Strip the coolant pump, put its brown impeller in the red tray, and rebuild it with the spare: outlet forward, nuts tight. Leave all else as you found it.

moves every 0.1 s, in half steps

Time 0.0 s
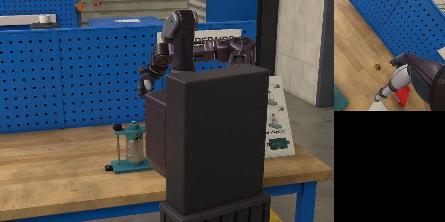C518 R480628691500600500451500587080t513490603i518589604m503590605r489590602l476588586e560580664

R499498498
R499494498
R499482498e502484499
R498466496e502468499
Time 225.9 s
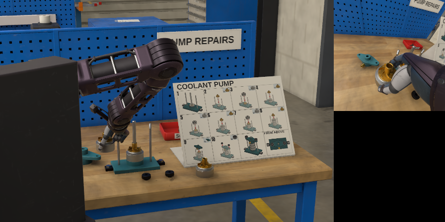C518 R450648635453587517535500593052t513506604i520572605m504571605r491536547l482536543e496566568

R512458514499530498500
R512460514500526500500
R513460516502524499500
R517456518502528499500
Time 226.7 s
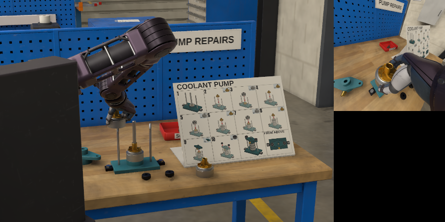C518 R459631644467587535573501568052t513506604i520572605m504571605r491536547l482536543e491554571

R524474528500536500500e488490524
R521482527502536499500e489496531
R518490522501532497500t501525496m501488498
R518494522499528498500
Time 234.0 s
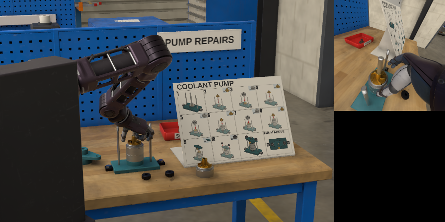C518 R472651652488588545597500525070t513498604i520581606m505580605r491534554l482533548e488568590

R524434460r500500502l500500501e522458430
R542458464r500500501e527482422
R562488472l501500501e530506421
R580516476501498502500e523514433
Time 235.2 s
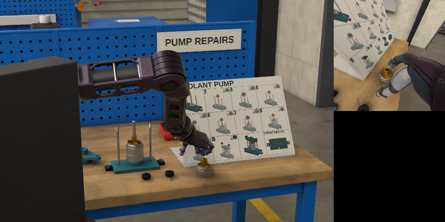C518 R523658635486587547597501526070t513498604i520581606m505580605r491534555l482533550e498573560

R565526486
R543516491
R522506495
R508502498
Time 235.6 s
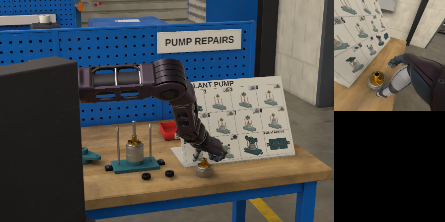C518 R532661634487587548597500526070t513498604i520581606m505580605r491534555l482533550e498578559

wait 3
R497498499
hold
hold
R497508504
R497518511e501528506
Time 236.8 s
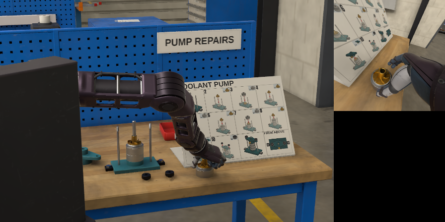C518 R531670638487587548597501526070t513498604i520581606m505580605r491534555l482533550e498587563

R493524513e496536509
R495516507i500497500m500495500e497522511
R496510505t500505500i500497500m500495500e498512513
R497504504t500505500m500495500
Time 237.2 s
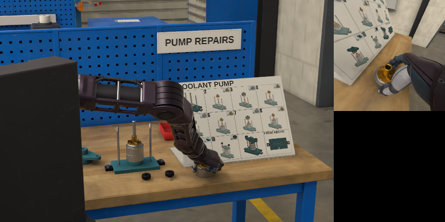C518 R530674640487587548597500525059t513504604i520577606m505574605r491534555l482533550e498593564

R496500502t500501500i500497500m500495500
Ri500497500m501500500
Ri500497500
Ri500497499
Ri500497500
Rt500506500i499500500m500497499
Rt501516499i499495500m499493499r500500498l500500499
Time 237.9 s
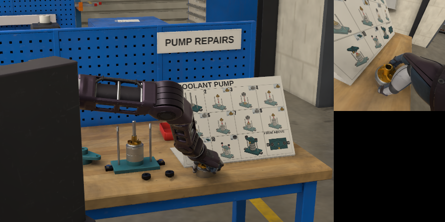C518 R530674641487587548597500525055t513505604i520573605m506573605r491534555l482533550e497593565

Rt501524498i499490500m499489498l500500498
Rt502525497i500488499m500487498r500500497
R497494499t502526496i499487499m500486497l501500498
R497484499i499487499r500500498l501500498
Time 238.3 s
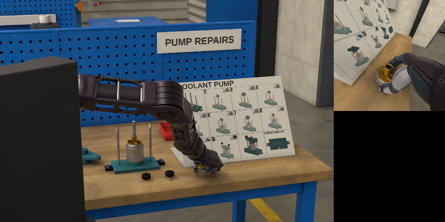C518 R530674641487587548597500525052t512507604i520572605m505572605r492534553l482533547e497593565

R496464500r500500498
R491442500r500500498l500500498
R477426503
R456418510r500500498l500500498
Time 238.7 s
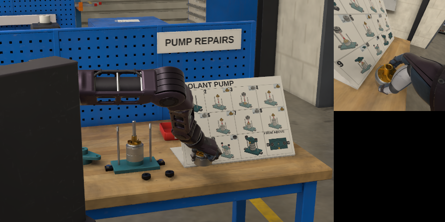C518 R528664641487587548597500525052t512507605i520572605m505572605r492534551l482533545e498583563

R432420518
R418426521e493438508
R412432522m500486498r500501498l500501499e491448514
R413434524499498498500
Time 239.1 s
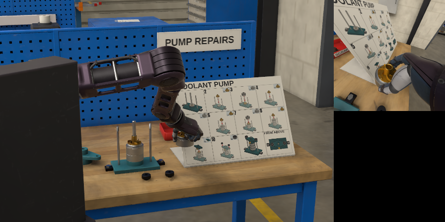C518 R511647646488587548597500525052t512507605i520572605m505572605r492534548l482534543e497570564

R413434524
R412432522
R410434523
R411434524498500501500
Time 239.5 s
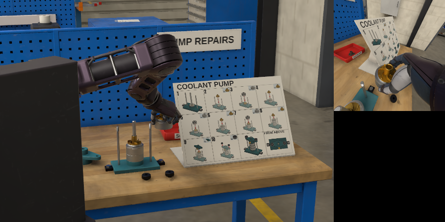C518 R494634651488587547597499526052t512507605i520572605m505572605r492534548l482534543e495563567

R411442524
R408452524
R416474522
R431502519
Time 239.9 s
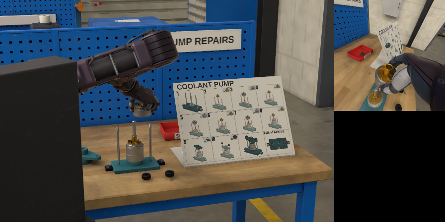C518 R476626656488588546597500525052t512507605i520572605m505572605r492534548l482534543e493562576

R450528513
R472542506
R485544501
R495536498
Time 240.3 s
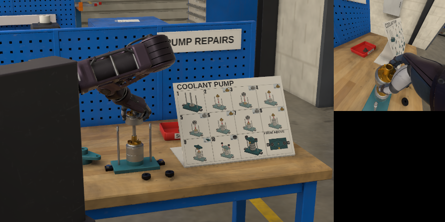C518 R471635657488588547597500526052t512507605i520572605m505572605r492534548l482534543e491566584

R498522496
R498510496
R497502499
hold
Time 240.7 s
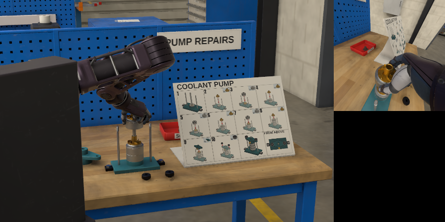C518 R471637657488588547597500526052t512507605i520572605m505572605r492534548l482534543e491567585

hold
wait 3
R498506496
R498516496498500501500
R499524498
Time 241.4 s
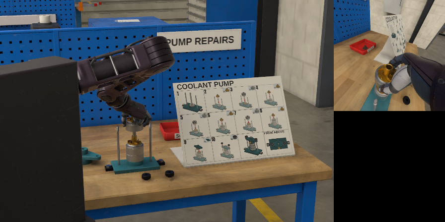C518 R471640657487588546597501526052t512507605i520572605m505572605r492534548l482534543e490567586

R499530498
R496538497
R496542497
R496534497
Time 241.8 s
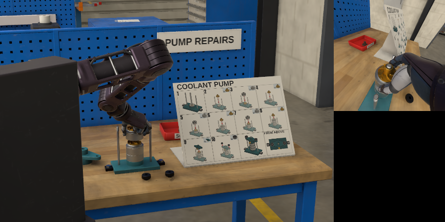C518 R471648657487588546597501526052t512507605i520572605m505572605r492534548l482534543e489570589

R498522496
R496510497
hold
hold
hold
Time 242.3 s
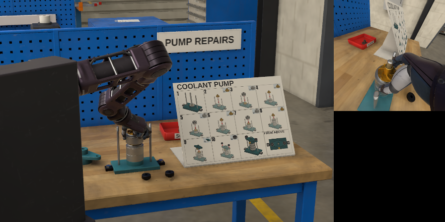C518 R471651657487588546597501526052t512507605i520572605m505572605r492534548l482534543e488571591

R499498498
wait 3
R497498499499500498500
Rt501525496r500501499l500501500
R497502499
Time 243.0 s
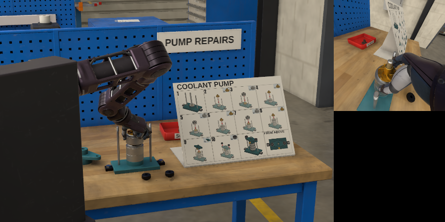C518 R471651657488588545597500526052t512507605i520572605m505572605r492535547l482535543e488571591

R497502499
R497502499
hold
R497502499
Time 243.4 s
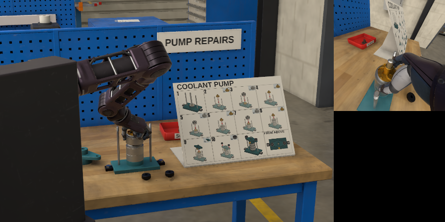C518 R471651657488588546597500526052t513507605i520572605m505572605r492535547l482535543e488572592

hold
hold
R497498499
R497494499
R497494499
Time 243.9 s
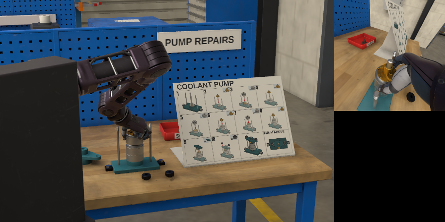C518 R471651657488588545597500526052t513507605i520572605m505572605r492535547l482535543e488571591

R497494499
hold
R499494498
hold
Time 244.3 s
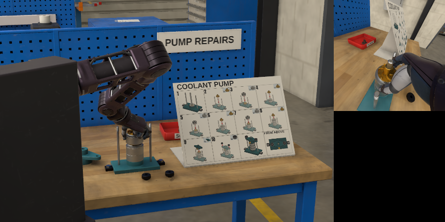C518 R471651657488588545597500526052t512507604i520572605m505572605r492535547l482535543e488571591

hold
hold
R497498499
R497500499
R497504499
